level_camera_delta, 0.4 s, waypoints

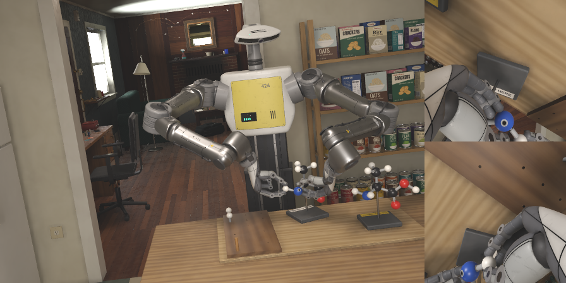R 191 512 1634, 93 37 6, -37 92 11, 10, tips 16 37 133, 27 65 135, 7 62 135, -11 47 60. L 257 515 1609, -80 21 56, -48 -78 -40, 30, tips 15 -27 134, 25 -74 135, 8 -72 133, -11 -44 72. Base. Camera 648, -2 19 98, 99 12 0

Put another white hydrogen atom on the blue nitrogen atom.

R511503499500499501490t503528489i496484494m499485492r500500500 L487494499500499502488t500500500i500500500m498518495r500500500 B500500500
